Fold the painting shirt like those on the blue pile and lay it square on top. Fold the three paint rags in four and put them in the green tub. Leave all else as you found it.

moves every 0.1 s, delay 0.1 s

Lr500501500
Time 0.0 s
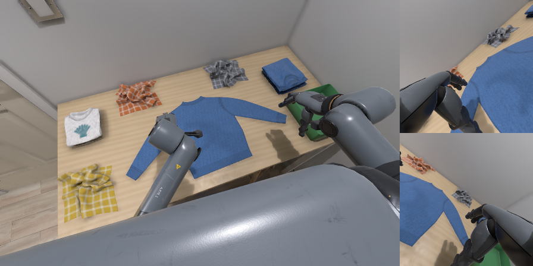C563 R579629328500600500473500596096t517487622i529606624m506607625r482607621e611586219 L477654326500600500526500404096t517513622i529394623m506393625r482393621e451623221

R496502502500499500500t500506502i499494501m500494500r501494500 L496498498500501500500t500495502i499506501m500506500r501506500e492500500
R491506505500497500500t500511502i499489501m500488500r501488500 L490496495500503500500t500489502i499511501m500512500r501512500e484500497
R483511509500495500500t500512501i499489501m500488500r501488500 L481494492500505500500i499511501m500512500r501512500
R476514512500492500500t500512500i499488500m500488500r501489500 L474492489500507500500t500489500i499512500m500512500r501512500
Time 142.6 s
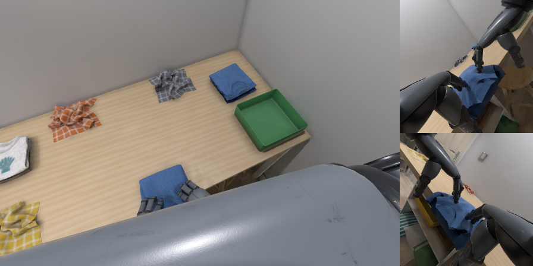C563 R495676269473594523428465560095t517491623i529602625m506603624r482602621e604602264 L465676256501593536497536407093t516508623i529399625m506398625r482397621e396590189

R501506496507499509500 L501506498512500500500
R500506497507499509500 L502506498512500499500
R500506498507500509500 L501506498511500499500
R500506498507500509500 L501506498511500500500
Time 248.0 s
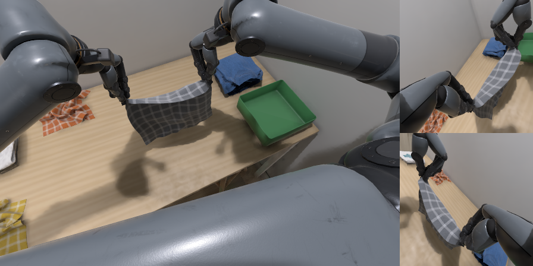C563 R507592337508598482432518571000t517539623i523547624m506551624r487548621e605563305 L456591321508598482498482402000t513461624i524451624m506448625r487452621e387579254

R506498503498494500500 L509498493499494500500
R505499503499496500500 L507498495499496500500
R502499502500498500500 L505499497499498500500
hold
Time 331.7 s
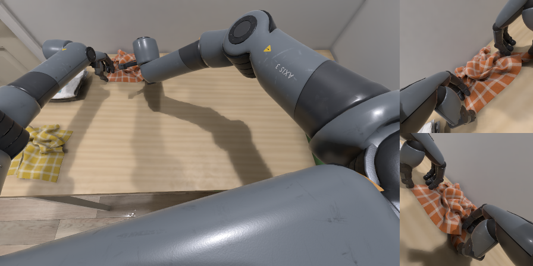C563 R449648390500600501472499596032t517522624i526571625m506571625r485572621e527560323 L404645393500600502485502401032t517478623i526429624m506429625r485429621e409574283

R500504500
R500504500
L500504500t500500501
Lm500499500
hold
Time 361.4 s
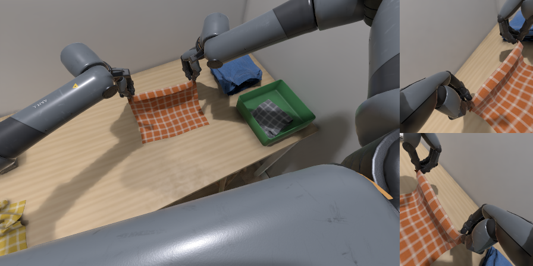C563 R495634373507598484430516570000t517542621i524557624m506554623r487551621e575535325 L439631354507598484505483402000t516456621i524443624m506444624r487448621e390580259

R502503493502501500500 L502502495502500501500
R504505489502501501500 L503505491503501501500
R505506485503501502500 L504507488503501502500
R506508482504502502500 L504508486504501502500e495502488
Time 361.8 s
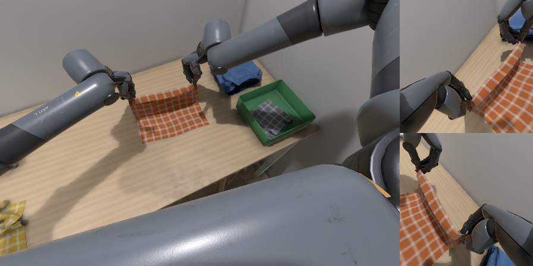C563 R496635370506599487431514571000t517542621i524557624m506554623r487551621e578536324 L440633351506599487505487401000t516456621i524443624m506444624r487448621e389581256

R507509481504502502500 L505509485504502502500
R506510481503501502500 L505510485504502502500
R506511482503501501500e513512494 L505511485503501501500
R506512483503500501500e512512494 L505512486503500501500
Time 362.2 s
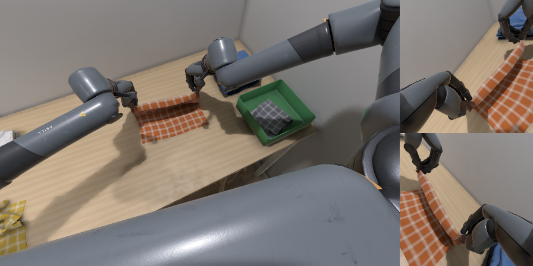C563 R498639362503600493433507574000t517542621i524557624m506554623r487551621e587543320 L442637344502600493503493400000t516456621i524443624m506444624r487448621e387584250

R506512483502500501500e511512494 L505512486503500501500
R506512483502500501500 L505513485502500501500
R505512484503500501500 L505513486502500501500
R505513484 L504514487503500501500
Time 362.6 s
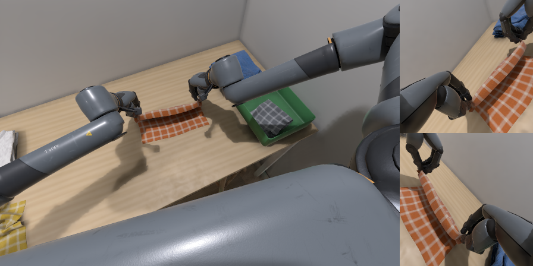C563 R501644355501600497433503574000t517542621i524557624m506554623r487551621e592549317 L444643338501600497503497400000t516456621i524443624m506444624r487448621e387587244

R506514485502499501500 L504514487503500501500
R505514486502499501500 L504514487
R505515486 L505515489501500500500
R505516488501500500500 L505516490
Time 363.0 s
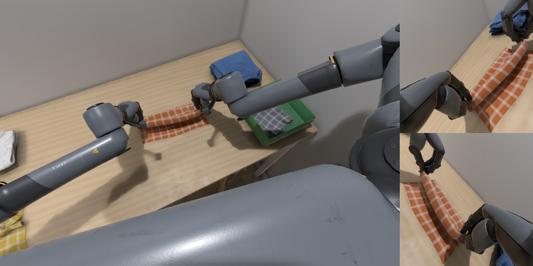C563 R503649350500600500433500574000t517542621i524557624m506554623r487551621e595554315 L446648334500600500503500400000t516456621i524443624m506444624r487448621e388589240

R504516490500500500500 L503517491
R503515493498500499500 L502516494499500500500
R502514496497500499500 L501516497497500499500
R501512499497500499500e494502504 L500512499497500499500
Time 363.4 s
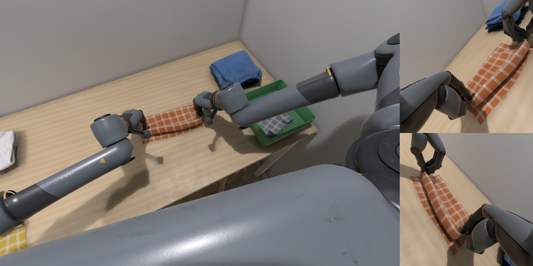C563 R504657346501600498433502574000t517542621i524557624m506554623r487551621e595559314 L447656331501600498503498400000t516456621i524443624m506444624r487448621e390593238

R500509500497500499500 L500508500497500499500
L500504500
R500501500
hold
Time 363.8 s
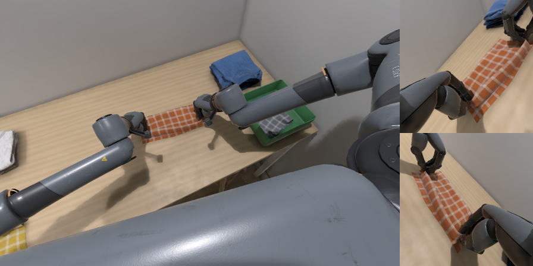C563 R504659345502600495433505574000t517542621i524557624m506554623r487551621e594559315 L447658330501600496503496400000t516456621i524443624m506444624r487448621e391593238

hold
R501500498501500500500t503519492 L500500497i499514494
R502499497t502510496i499492496m500501499r500505501 L501499495501501500500t502491496i499507497m500501499r500495501
R503498497501500501500t500493501i501506500m500511501r499510500 L501498495t501509501i501495500m500491501r499486501
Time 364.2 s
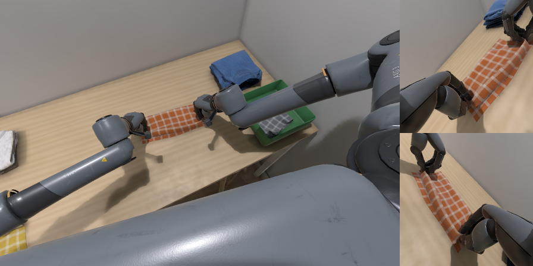C563 R504659345502600496433504574000t517542621i524557624m506554623r487551621e594559315 L447658329501600496503496400000t516456621i524443624m506444624r487448621e390593238

R502498498502500501500t500480502i501515500m500514501r498521500 L501498496502500500500t500521503i501486501m500485501r498482501
R502499498t500477503i502516501m500514501 L501498497502500501500t501524503i501484501r499488500
R501498499502500500500m500511501r499511500 L500498498t500517502i501488500m500491500r499492499
R501498499t499493500i500504500m500506500r500504500 L500498498501500501500t500507500i500496499m500496500r500496499
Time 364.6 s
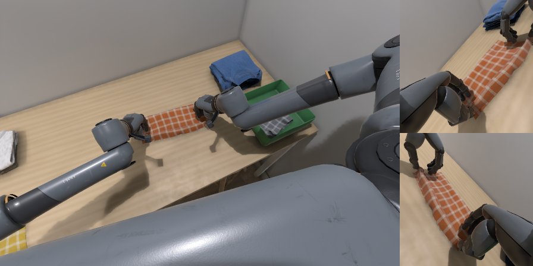C563 R505658344501600498433502574030t517524623i526571625m506569624r485571621e596560314 L448657328501600498502498400029t517475624i526430625m506430625r486431622e390594236

R501498499501500501500 L500498498502500500500e498497499
R501498499501500501500r500501500
R500499500 L500499500
hold
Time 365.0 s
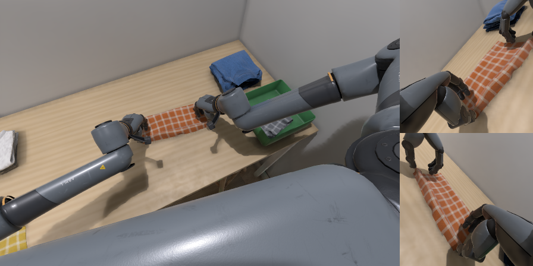C563 R506657344500600500433500574036t517521623i526573625m506573624r485573621e597560313 L448657328500600500502500400034t517479623i526428624m506428624r485428621e389593236

hold
R500494500500501500500 L500494500500502500500
R500487499500503500500 L500488501500505501500
R500480499500506500500 L499483502500508501500
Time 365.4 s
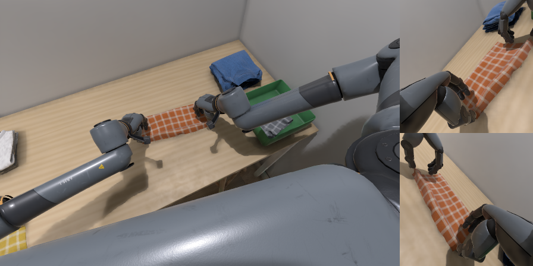C563 R506656344500600500434500575036t517520623i526573625m506573624r485573621e597560312 L448655328500600500500500400034t517479623i526428624m506428624r485428621e389592235

R500478498500508500500 L499480502500510500500
R500480497500509500500 L498481504500511500500
R500484497500510500500 L498483505500512500500
R500486497500511500500e500494501 L499485506500513500500
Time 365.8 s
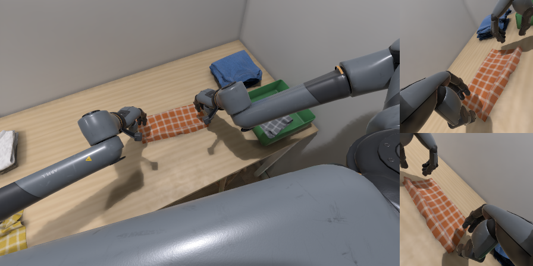C563 R506646343500600500445500583036t516520623i526573625m506573624r485573621e599555312 L447647329499600500482500402034t517479623i526428624m506428624r485428621e384584238

R500487496500511500500e498495502 L499486506499513500500
R500488495500511500500 L498488507499512500500
R499488495500511500500 L498489508500512499500
R499490494500511500500 L499490508500513499500
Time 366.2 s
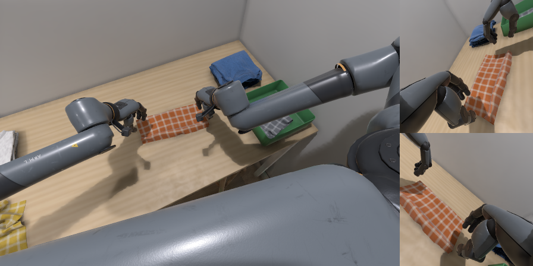C563 R506642342500600500457500591036t516520623i526573625m506573624r485573621e599554312 L447642332499600500466499406034t517479623i526428624m506428624r485428621e382578240

R499491494500511500500 L499490509500513500500
R499493494500511500500 L499491510500513500500
R499494493500511500500 L499493511500512500500
R499495492500510500500 L499495511500512500500
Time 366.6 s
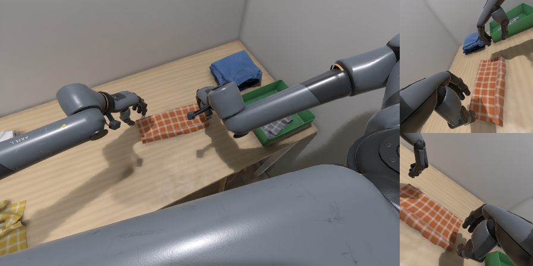C563 R506638339500600500475500597036t516520623i526573625m506573624r485573621e597556313 L446638337499600500447500415034t517479623i526428624m506428624r485428621e380570246

R499497493500509500500 L499497510500511500500
R499499494500507500500e492502505 L499498509500509500500
R499499495500505499500e495502504 L500499506500506499500
R500499498500503499500e497502502 L500499503500503499500
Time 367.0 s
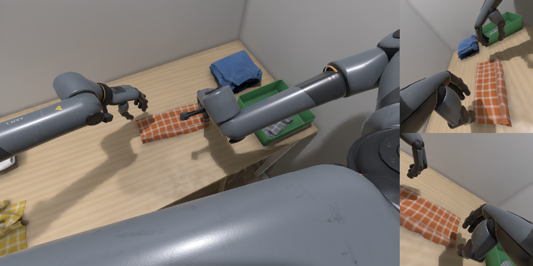C563 R505637336500600500485500599036t516520623i526573625m506573624r485573621e595557314 L446637340500600500436500423034t517479623i526428624m506428624r485428621e381567250

Re498500501 L500499501500501500500
hold
hold
R500500500500498500500 L500501498500498500500
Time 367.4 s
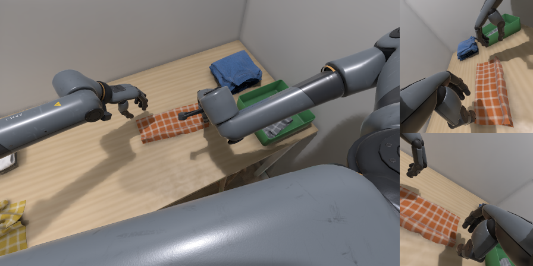C563 R505637336500600500487500599036t516520623i526573625m506573624r485573621e594557315 L446637341500600500435500424034t517479623i526428624m506428624r485428621e381567251

R500500500500496500500 L500501496500495500500
R501501501500494500500 L501502494500492500500
R502503501500492500500 L502502492500490500500
R502505502500491500500 L501504491500489500500
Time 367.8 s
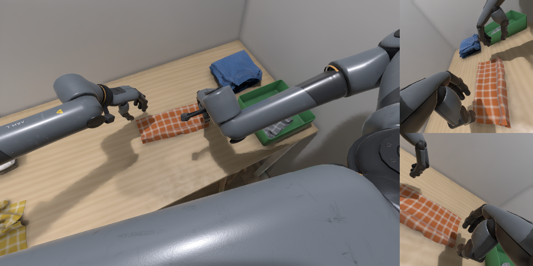C563 R506637336501600500480500598036t516520623i526573625m506573624r485573621e596556314 L446637339500600500442500419034t517479623i526428624m506428624r485428621e381568249

R501506502500491501500 L501506491500488500500
R501507502500491501500 L502508491500488500500
R501508502500491500500 L502509491500488500500
R501509502500490500500 L502509492500488500500
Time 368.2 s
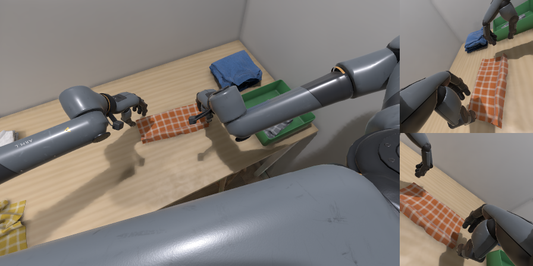C563 R506640337500600500465500594036t516520623i526573625m506573624r485573621e598556312 L447641334500600500459500409034t517479623i526428624m506428624r485428621e381575243

R501510502500490500500 L502510492500488500500
R501511502500491500500 L502511491500488501500e504514493
R501511502500491500500 L503512491500489501500
R500513502500491500500e500501500 L503513492500488500500
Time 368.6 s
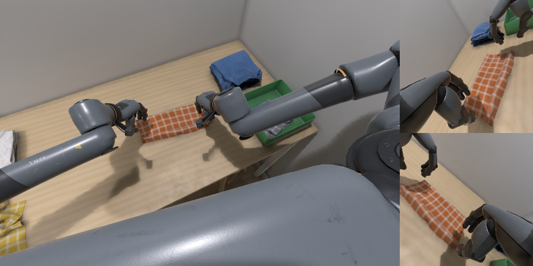C563 R506645338500600500452500588036t516520623i526573625m506573624r485573621e600556311 L448645331500600500476500403034t517479623i526428624m506428624r485428621e383581240

R500514502500491500500e498502501 L503515493500488500500
R500516502500491500500e498504501 L502517493500489500500
R500517502500492500500 L502518493500490500500
R500515502500493500500 L502515495500491501500
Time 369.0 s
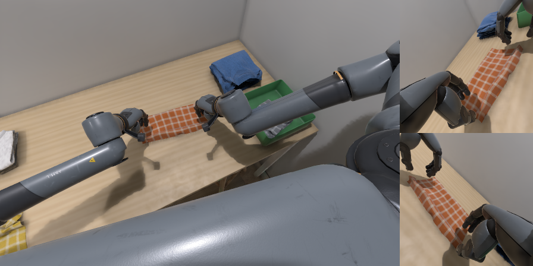C563 R506652339500600500441500581036t516520623i526573625m506573624r485573621e599558312 L448652328500600500493500400034t517479623i526428624m506428624r485428621e387589237

R500511501500495500500 L502511496500494500500
R500506501 L501506498500497500500
hold
hold
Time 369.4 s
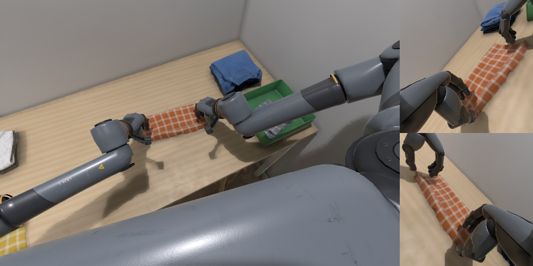C563 R506655339500600500438500578036t516520623i526573625m506573624r485573621e598559312 L449655327500600500499500400034t517479623i526428624m506428624r485428621e388592236

hold
R500504500t500504500i500495500m500496500r500495500 L500503499t500496500i500503500m500504500r500504500
R499508500 L500507499
R499511501m500496500 L500510500
R499512501i500499500m500500501 L500510500t500497500m500501500r500501500
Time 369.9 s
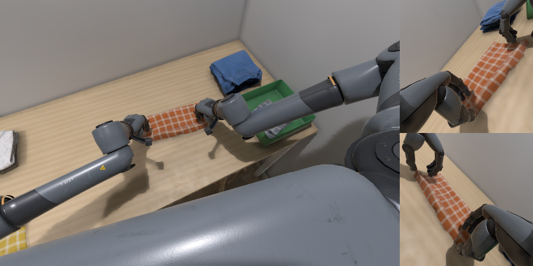C563 R506658340500600500438500578028t517524623i525568625m506569624r485569621e597561312 L449657327500600500499500400028t517475623i526431624m506432624r486432621e389593236

R499511501t501509499i500495499m500498500 L500510499501500500500t501490498i500504499m500502499
R499509501t500499500i500499500m500500501 L500509499t499500500i500499500m500501500r500501500
R499506500t501506499i500496499m500497499 L501506499t500495499i500502500m500502500r500505500
R500502500t500497501i500502501m500499500 L500502500t499505501i500499501m500499501r500499500
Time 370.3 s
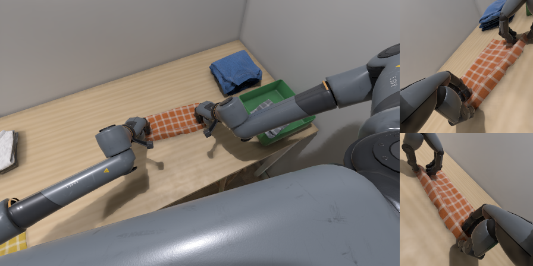C563 R505662340500600500438500578024t517527623i525566624m506569625r486568621e596564312 L449661327500600500499500400022t517471623i525432624m506433624r486433621e390594235

Lr500499500
Lt500504501m500499500r500497500
Ri500501500
Rt500501500i500497500m500499500r500498500 Lt500499500i500501500m500502500r500501500
Rt500505500i499494500m500495500r500495500 Lt500494500i500505500m500505500r500505500
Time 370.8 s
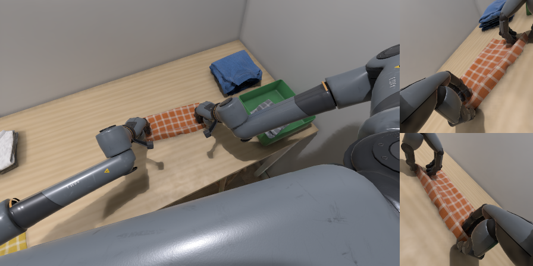C563 R505662340500600500438500578025t517526624i525567625m506568625r486568621e596564312 L449661327500600501499501400026t517474624i525432625m506432625r486432621e390594235

Rm500495500r500495500
Rt500504500i499493500m500495500r500495500 Li500505500m500505500r500505500
Rt500504500i499493500m500495500r500495500 Lt500496500i500505500m500505500r500505500
Rt500504500i499493499m500495500r500495500 Lt500496500i500505500m500505500r500505500
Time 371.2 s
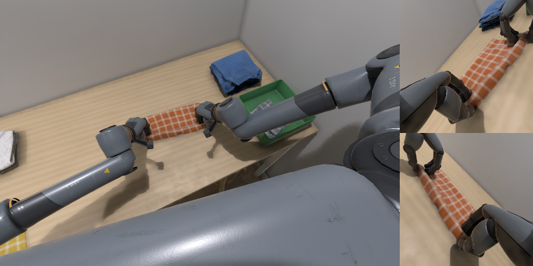C563 R505662340500600500438500578013t517531624i525559625m506562625r486562621e596564312 L449661327500600501499501400014t517468624i525438625m506439625r486438621e390594235

Rt500504500i499493499m500495500r501494500 Lt500496500i500505500m500505500r500505500
Rt500504500i499493500m500494500r501494500 Lt500496500i500505500m500505500r500505500
Rt500504500m500494500r501494500 Lt500496500i500505500m500505500r500505500
Rt500505500i499494499m500494500r501494500 Lt500495500i499505500m500505500r500505500
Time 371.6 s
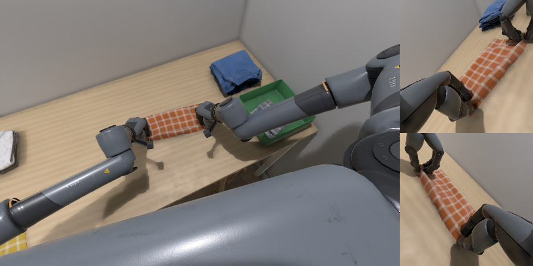C563 R505662340500600500438500578002t517535624i524552625m506555625r487555621e596564312 L449661327500600501499501400003t517464624i524444625m506445625r487444621e390594235

Rt500505500m500494500r501494500 Lt500495500i499506500m500506500r500505500
Rt500507500m500494500r500495499 Lt500495500i499506500m500506500r500505500
Rt500506499i500497499m500498499 Lt500493500i499507499m500507499r500505500
Rt501516495i499490497m500496498 Lt501490497i499507498m500505498
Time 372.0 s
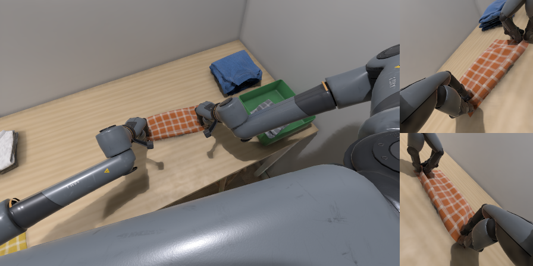C563 R505662340500600500438500578000t517536625i524552625m506550626r487548621e596564312 L449661327500600501499501400000t517463625i524448626m506448627r487450621e390594235

Rt503526489i499484493m500492495r500499500 Lt502477492i499513495m500509495
Rt504532486i498480491m500490495 Lt504468485i498520491m500513493
Lt504467485
Lt504467485
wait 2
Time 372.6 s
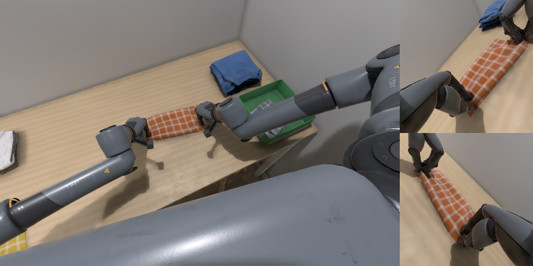C563 R505662340500600500438500578000t517538624i524551625m506549625r487547621e596564312 L449661327500600501499501400000t516462625i524448625m506449626r487452621e390594235

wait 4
R500496502 L499496501
R499491504 L499492503
R497486507499500500500e498486505 L498487506
R496484510 L497484509499500500500
R495482513499500500500 L496482511498500499500
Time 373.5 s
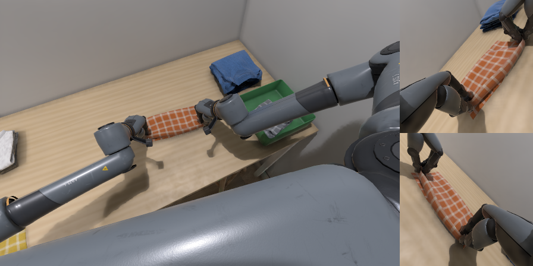C563 R505658342500600500438500578000t517538624i524551625m506549625r487547621e596562313 L448658328500600501499501400000t516462625i524448625m506449626r487452621e390593236

R495482514498500500500 L495482512498500499500
R494482516498500499500 L495482513498500499500e495488513
R493482517498500499500 L494482515498500499500
R493483518498500499500 L493484516498500499500
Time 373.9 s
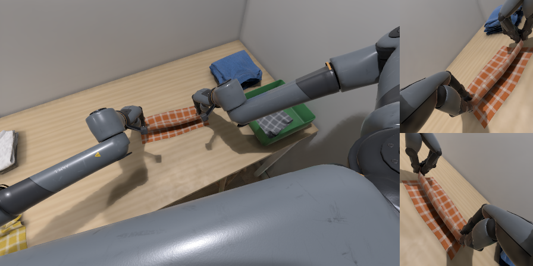C563 R502651347500600497438502578000t517538624i524551625m506549625r487547621e594555316 L447650333501600498499498400000t516462625i524448625m506449626r487452621e388589241

R493485519498501499500 L493485516497500500500
R492486519497501499500 L494486516497500500500
R492486520497500499500 L494486517497500499500
R492486520497500499500e486482509 L493487518497500499500
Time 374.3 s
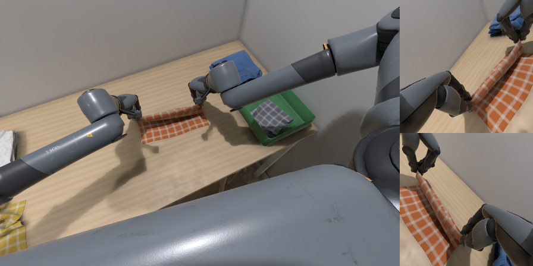C563 R499644356502600493438507578000t517538624i524551625m506549625r487547621e588548320 L444643341502600493499493400000t516462625i524448625m506449626r487452621e387584248

R493488520497500499500e485483508 L492488519497500499500
R492489520498500499500e485487507 L493490519497500499500
R493490519498500499500e486489506 L494492517497500499500
R494491516498500499500e487489505 L495492514498500499500
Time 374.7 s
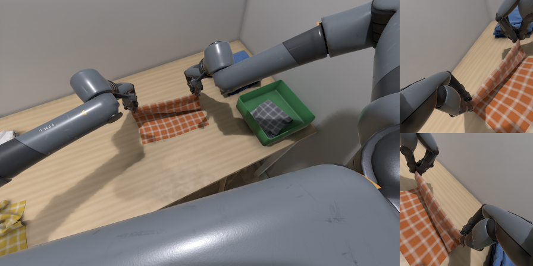C563 R496640364504599489438511578000t517538624i524551625m506549625r487547621e583543322 L441639348504599489499489401000t516462625i524448625m506449626r487452621e388582253

R495494511 L495494510499500499500
R498497505499500500500
hold
hold
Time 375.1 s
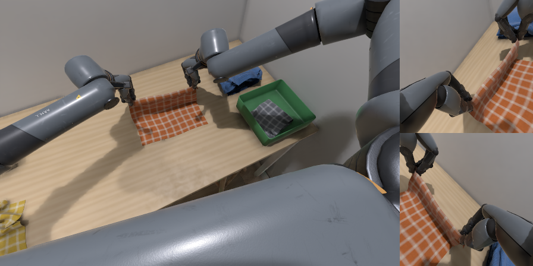C563 R494637368504599486438513577000t517538624i524551625m506549625r487547621e579539324 L439636352505599487499487401000t516462625i524448625m506449626r487452621e389580256

L500500500
hold
hold
hold
hold
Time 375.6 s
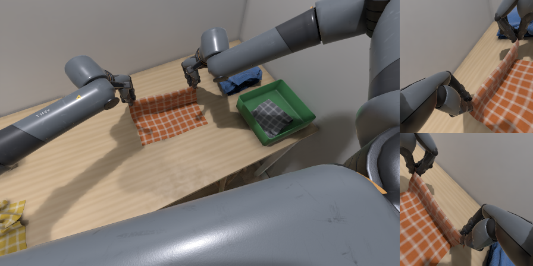C563 R494637368504599486438513577000t517538624i524551625m506549625r487547621e579539324 L439636352505599487499487401000t516462625i524448625m506449626r487452621e389580256

hold
R501504498499500499500 L501503497499500500500
R501508496498500499500 L502507495497500499500
R501511493497501499500 L502511492496500499500
R502513491496501498500 L502514490496500498500
R503515490496500497500 L503515488496500498500
